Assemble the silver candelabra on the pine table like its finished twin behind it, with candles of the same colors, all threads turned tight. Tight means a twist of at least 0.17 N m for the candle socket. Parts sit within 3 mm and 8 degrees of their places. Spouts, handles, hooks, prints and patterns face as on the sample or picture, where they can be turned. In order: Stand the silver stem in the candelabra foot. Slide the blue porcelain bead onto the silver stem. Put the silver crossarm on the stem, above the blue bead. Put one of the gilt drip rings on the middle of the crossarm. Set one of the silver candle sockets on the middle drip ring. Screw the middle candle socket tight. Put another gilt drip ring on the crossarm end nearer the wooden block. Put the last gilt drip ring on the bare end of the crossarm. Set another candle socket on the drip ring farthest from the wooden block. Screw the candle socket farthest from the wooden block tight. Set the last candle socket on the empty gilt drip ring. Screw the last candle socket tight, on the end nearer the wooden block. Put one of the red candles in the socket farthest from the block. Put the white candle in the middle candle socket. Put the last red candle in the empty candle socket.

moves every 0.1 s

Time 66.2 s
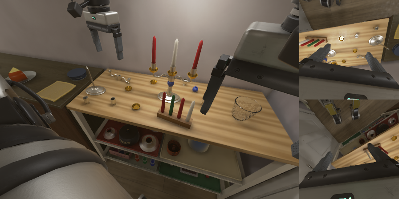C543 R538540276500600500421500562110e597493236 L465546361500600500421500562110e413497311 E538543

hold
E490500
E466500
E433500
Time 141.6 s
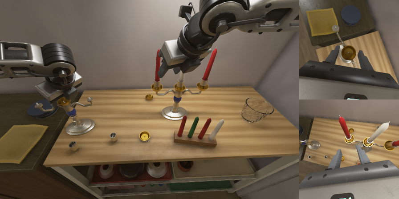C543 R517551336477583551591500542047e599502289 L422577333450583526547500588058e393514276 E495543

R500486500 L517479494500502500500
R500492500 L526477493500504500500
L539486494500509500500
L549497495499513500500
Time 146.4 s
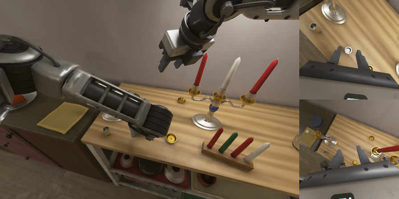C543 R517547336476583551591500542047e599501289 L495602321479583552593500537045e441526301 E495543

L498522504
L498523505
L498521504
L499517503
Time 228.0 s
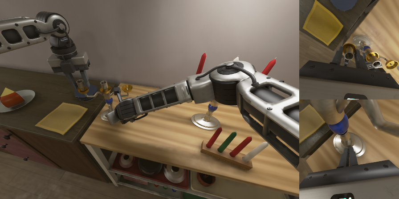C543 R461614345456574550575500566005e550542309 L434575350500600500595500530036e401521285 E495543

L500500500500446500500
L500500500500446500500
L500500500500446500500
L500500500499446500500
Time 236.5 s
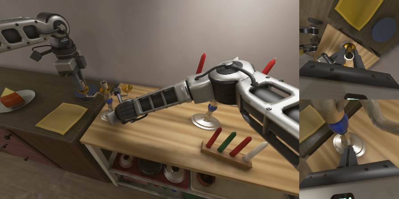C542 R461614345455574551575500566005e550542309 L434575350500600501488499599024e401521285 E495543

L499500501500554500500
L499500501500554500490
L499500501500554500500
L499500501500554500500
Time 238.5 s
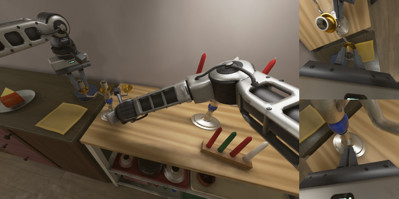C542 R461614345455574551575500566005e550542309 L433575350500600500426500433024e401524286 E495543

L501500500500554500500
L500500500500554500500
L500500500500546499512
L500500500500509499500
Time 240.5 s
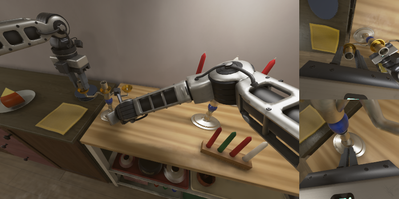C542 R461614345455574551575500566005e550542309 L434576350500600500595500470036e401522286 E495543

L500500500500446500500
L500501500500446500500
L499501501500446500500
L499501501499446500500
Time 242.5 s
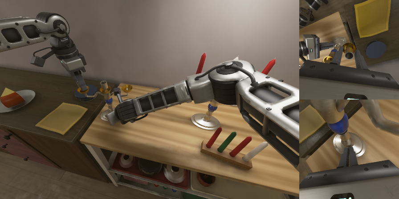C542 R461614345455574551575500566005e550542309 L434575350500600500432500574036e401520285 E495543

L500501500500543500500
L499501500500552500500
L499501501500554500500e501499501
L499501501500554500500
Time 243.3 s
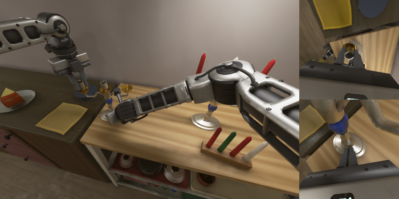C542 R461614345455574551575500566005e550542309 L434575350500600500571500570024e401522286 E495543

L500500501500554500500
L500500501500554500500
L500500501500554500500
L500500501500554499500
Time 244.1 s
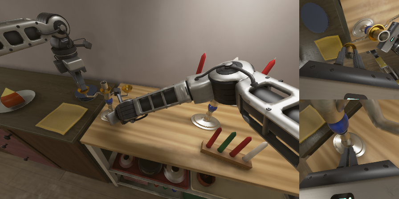C542 R461615345455574551575500566005e550542309 L433576350499600500565500424024e401523286 E495543

L501500501500554499500
L501500501500554499500
L501500501500554499500
L501500501500554499500
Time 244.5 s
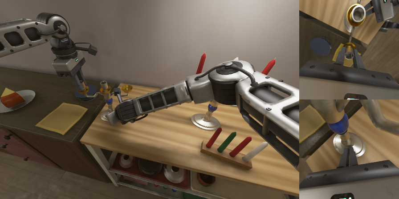C542 R461615345455574551575500566005e550542309 L433576350499600500489500401024e401524286 E495543

L501500500500554499500
L501500500500554500500
L501500500500554500500
L501500500500554500500
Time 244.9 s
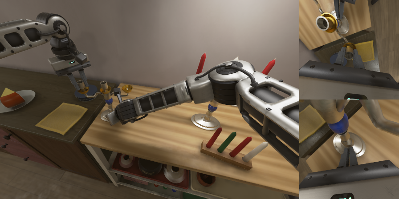C542 R461615345455574551575500566005e550542309 L433576350500600501427500432024e401525286 E495543

L500500500500554500500e500498500
L500500500500554500500
L500500500500547500512
L500500500500509500500
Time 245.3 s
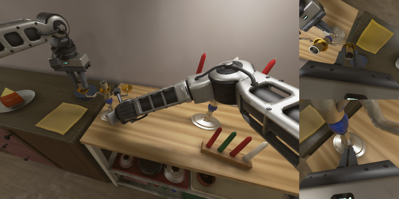C543 R461614345455574551575500566005e550542309 L434575350500600500401500513024e401525286 E495543

L500500500499468500500
L500501500499449500500
L500501501500446500500
L499501501500446500500
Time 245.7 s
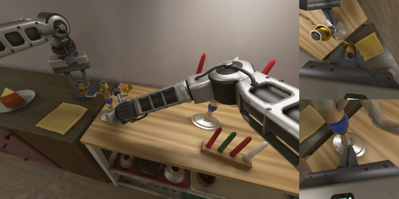C542 R461614345455574551575500566005e550542309 L434575350500600500412500453036e401525286 E495543

L499501500500446500500e500495500
L499501500500446500500
L500500501500446500500
L500501501500446500500
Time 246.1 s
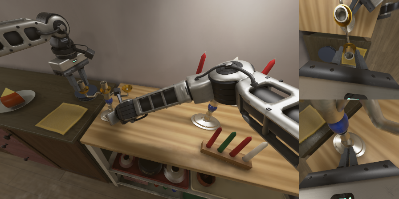C542 R461614345455574551575500566005e550542309 L434575350500600500474500403036e401524286 E495543

L500501501500446500500
L500500500500446499500
L500500500500446499500
L500500501500446500500
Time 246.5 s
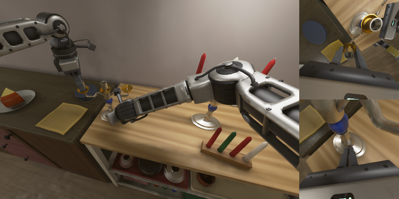C542 R461614345455574551575500566005e550542309 L434575350500600500553500415036e401524285 E495543

L499501501499446500500
L499501501499446500500
L500501500500446500500e501495501
L500501500500446500500
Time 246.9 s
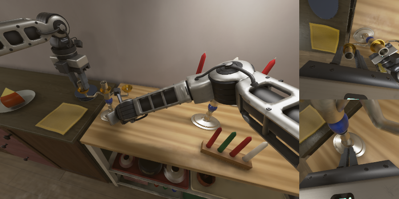C542 R461614345455574551575500566005e550542309 L434575350500600500596500471036e401523286 E495543

L499500501500446500500
L500501501500446500500
L500501501500446500500
L500501500499446500500
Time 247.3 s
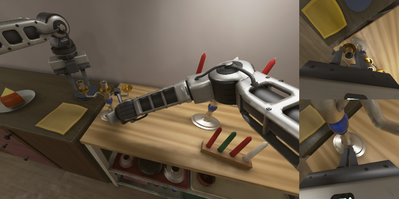C542 R461614345455574551575500566005e550542309 L434575350500600501581500559036e401522285 E495543

L499500500499446500500
L500500501500446500500
L500500501500446500500
L500501501500446500500e501495500
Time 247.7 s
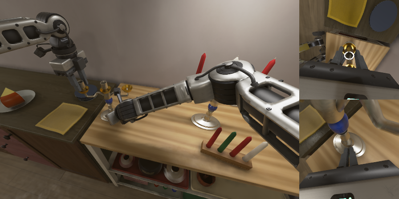C542 R461614345455574551575500566005e550542309 L434575350500600500522500598036e401521285 E495543

L500501501500446500500
L500500500499446500500
L500501500499450500500
L499501501500469500500
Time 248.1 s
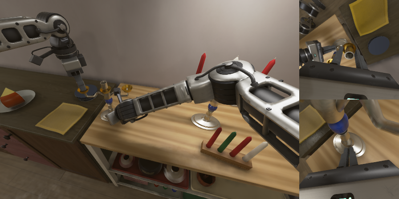C542 R461614345455574551575500566005e550542309 L434575350500600500437500578036e402520285 E495543

L499501501500489500500
hold
hold
L500500501500523500483
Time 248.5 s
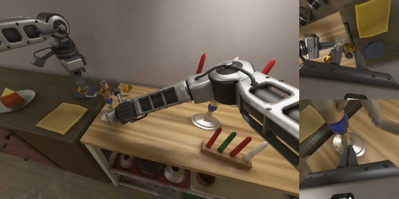C542 R461614345455574551575500566005e550542309 L433575350500600500430500571036e402520285 E495543

L500500501500546500500
L500501500500554500500
L500501500500554500500
L500501500500554500500
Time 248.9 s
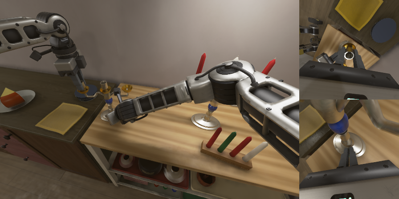C542 R461614345455574551575500566005e550542309 L434575350500600500497500600024e401521285 E495543

L500501501500554500500
L500501501500554500490e501499501
L500501501500554500500
L500501501500554500500
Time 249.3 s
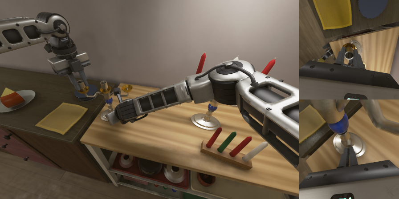C542 R461614345455574551575500566005e550542309 L434575350500600500564500577024e401521286 E495543

L500501501500554500500
L500501501500554500500
L500501501500554500500
L500501501500554500500
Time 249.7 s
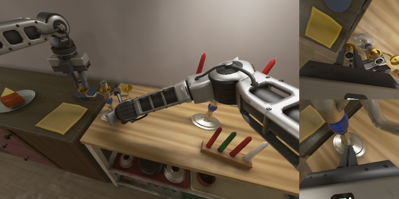C542 R461614345455574551575500566005e550542309 L434575350500600500600500496024e401523286 E495543

L500501501500554500500
L500501501500554500500
L500501501500555500500
L500501501500555500500e501498501
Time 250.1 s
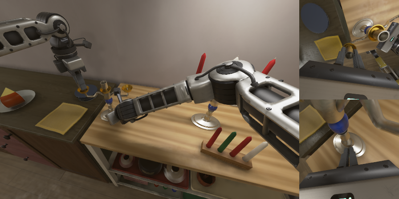C542 R461614345455574551575500566005e550542309 L433575350500600500573500431024e401524286 E495543

L500501501500554500500
L500500501500554500500
L500500500500554500500
L500500500500554500500
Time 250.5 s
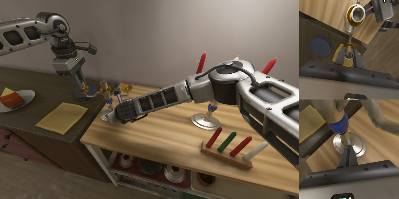C542 R461614345455574551575500566005e550542309 L433575350500600500489500401024e401524286 E495543

L500500500500554500500
L500500500500554500500
L500500500500554500500
L500500500500554500500
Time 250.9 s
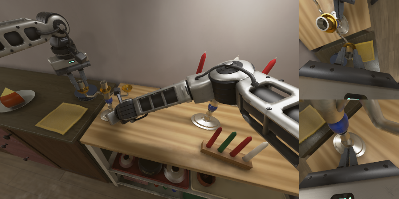C542 R461614345455574551575500566005e550541309 L433575350500600500420500441024e401525286 E495543

L500500500500554500500
L500500500500554500500e500498500
L500500500500547500512
L500500500500509500500
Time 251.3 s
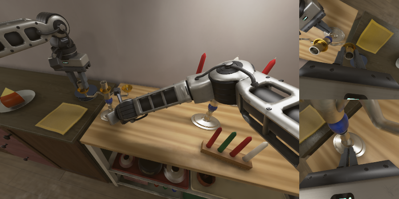C542 R461614345455574551575500566005e550542309 L434575350500600500400500507027e401525286 E495543

L500501501500468500500
L499501501500449500500
L499501501500446500500
L500500501500446500500
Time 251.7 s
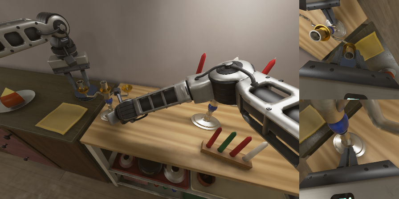C542 R461614345455574551575500566005e550542309 L434575350500600500411500454036e401525286 E495543

L500500501500446500500
L500501500500446500500e500497500
L499501500500446500500
L500500501500446499500
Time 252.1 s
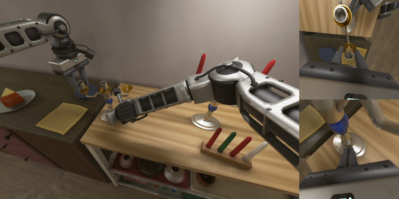C542 R461615345455574551575500566005e550542309 L434575350499600500474500404036e401524286 E495543

L500501501500446499500
L500501501500446500500
L500501500500446500500
L500500500500446500500e501495501
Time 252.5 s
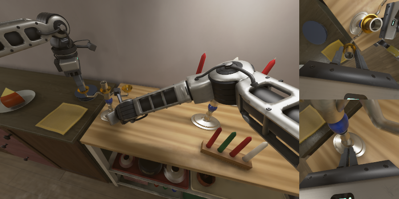C542 R461614345455574551575500566005e550542309 L434576350500600500552500415036e401524286 E495543

L499500501500446500500
L500500501500446500500
L500501501500446500500
L500501501500446500500
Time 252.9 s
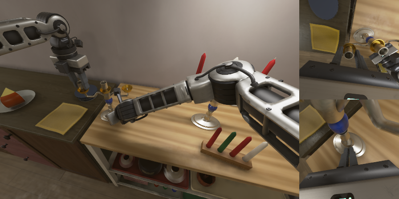C542 R461614345455574551575500566005e550542309 L434575350500600500598500480036e401523286 E495543

L499501500500446500500
L499500500500446499500
L500500501500446499500
L500501501499446500500e503495502
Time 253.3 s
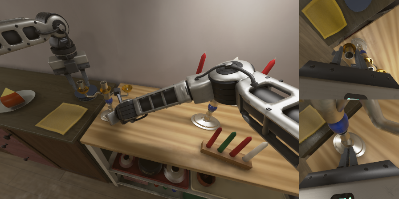C542 R461614345455574551575500566005e550542309 L433575350500600501587500550036e401522285 E495543

L500501501499446500500
L500501501500446500500
L499501500500446500500
L499500500500446500500
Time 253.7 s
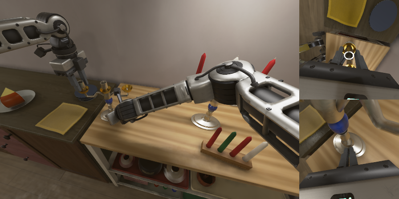C542 R461614345455574551575500566005e550542309 L434575350500600500513500599036e401521285 E495543

L500500500500446500500
L500501501499446500500
L500501501499450500500
L500501501500469500500
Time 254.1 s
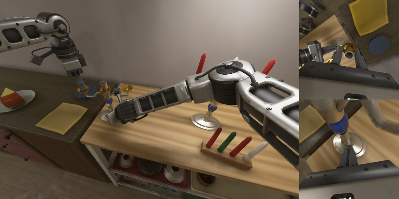C542 R461614345455574551575500566005e550542309 L433575350500600500445500583036e402520286 E495543

L500501500500489500500
hold
hold
R501507500 L500500501500523500464
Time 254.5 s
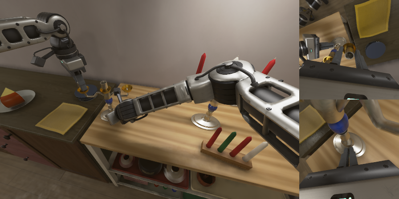C542 R461614345455574551575500566005e550542309 L434575350500600500430500572036e401520285 E495543

R501509500 L500500501500545500500e500500500
R501510500 L500501501500552499500
R501511500 L500501501500553499500
L500501501500553500500
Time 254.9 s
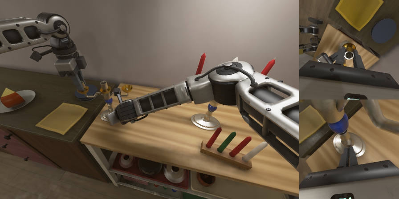C542 R461615345455573551575500566005e550542309 L433575350500600500496500600024e401521286 E495543

L500501501500553500500
L500501501500553500500
L500501501500553500500
L500501501500553500500e500499500
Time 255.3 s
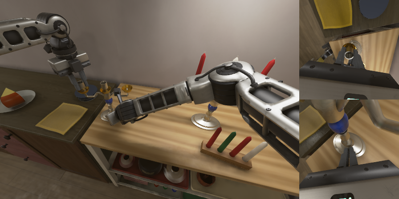C542 R461614345455573551575500566005e550542309 L434575350500600500569500572024e401522286 E495543

L500501501500553500500
L500500501500553500500
L500500501500553500500
L500500501500553500500
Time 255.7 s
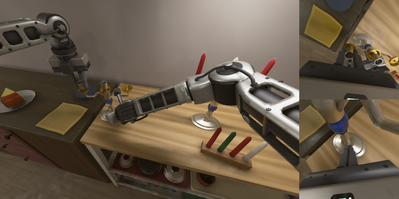C542 R461614345455573551575500566005e550542309 L433575350500600500599500510024e401523286 E495543

L500500501500553500500
L500500501500553500500
L500500501500551500500
L501500501500540500500
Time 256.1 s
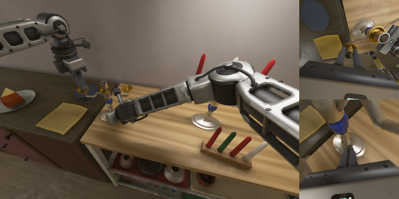C542 R461614345455573551575500566005e550542309 L433576350500600500576500436024e401524286 E495543

L501500501500529500500
L501500501500524500500
L501500501500522500500
L501500501500522500500e501498501
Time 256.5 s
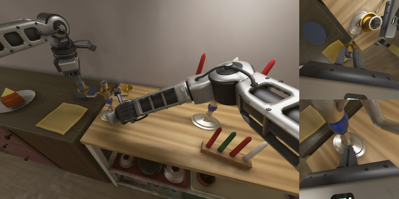C542 R461614345455573551575500566005e550542309 L433576350500600500537500407024e401524286 E495543

L501500501500522500500
L501500501500522500500
L501500501500522500500
L501500501500523500500
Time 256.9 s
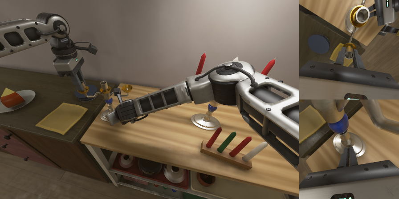C542 R461615345455573551575500566005e550542309 L433576350500600500509500400024e401524286 E495543

L501500501500523500500
L501500501500523500500
L501500501500522500500
R500501501500500500500 L500501501500497500500
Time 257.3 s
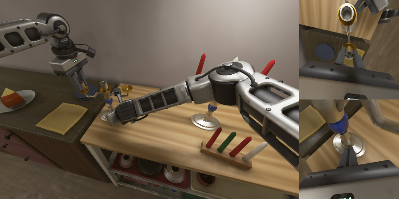C542 R461615345455573551575500566005e550542309 L433576350500600500472500404024e401525286 E495543

hold
hold
hold
hold
R500507500
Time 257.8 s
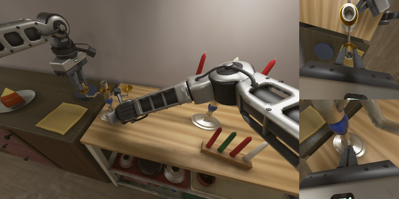C542 R461614345455573551575500566005e550542309 L433576350500600500481500402024e401525286 E495543

R500511500 L500500501500500500500
R500512500 L500500501500507500500
L500500501500513500500
L500500501500511500500
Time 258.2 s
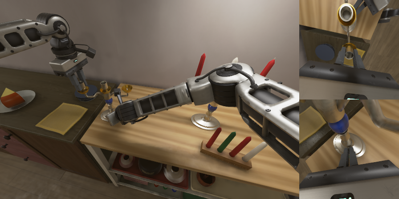C542 R461615345454572552575499566005e550543309 L433576350500600500473500404024e401525286 E495543

L500500501500506500500
hold
hold
L500500501500510500500
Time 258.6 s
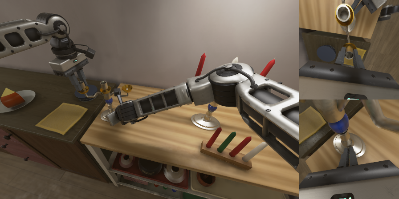C542 R461614345455572552575499566005e550543309 L433576350500600500469500405024e401525286 E495543

L500500501500517500500
L500500501500513500500
hold
hold
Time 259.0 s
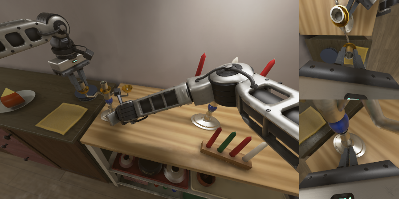C542 R461614345455572552575499566005e550543309 L433576350500600500456500410024e401525286 E495543

L499500500500503500512
hold
hold
hold
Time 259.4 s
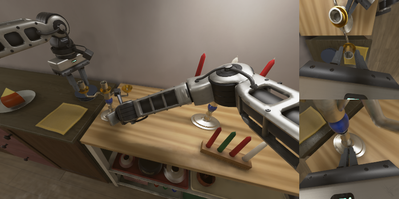C542 R461614346454572553575499566005e550543309 L433575350500600500455500411036e401525286 E495543

R501511499 L499500502
R503505497 L499493501
R508498495 L500484501
R521487494497503499500 L501475501500498499500
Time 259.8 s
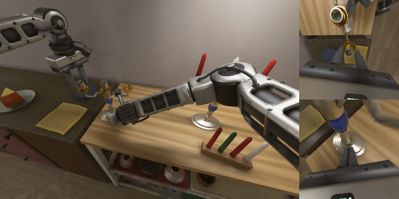C543 R463614344455573552575500566005e552542309 L433572350500600500454500411036e401523285 E495543

R533477495497505498500e528477503 L501470500500496498500
R542480497496507498500e533475501 L501475500500491495500
R547485500496508497500e534478499 L502484500501486492500
R549486502496509497500e537482497 L502488501501483491500
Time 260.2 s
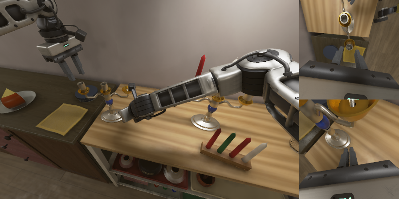C542 R480607343462577552581501558005e566534309 L434562350507600501466504406036e401520285 E495543

R550486501496509497500e537483493 L502487501501483491500
R550484502496509497500e536481491 L503485501501483491500
R549487501496508497500e536483488 L502487501501483491500
R540489501496507498500e528486489 L502487502501483491500
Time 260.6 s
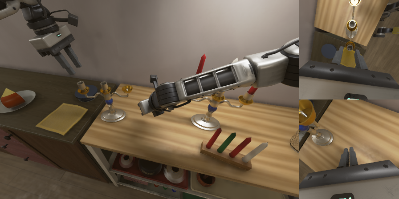C543 R499601343471581552588500548005e582526305 L435556350518598506490508401036e398520282 E495543

R530492500497506498500 L502487501501484491500
R519493501 L502486501502484491500
R511498501499502499500 L502487501501484490500
L501486502501483490500
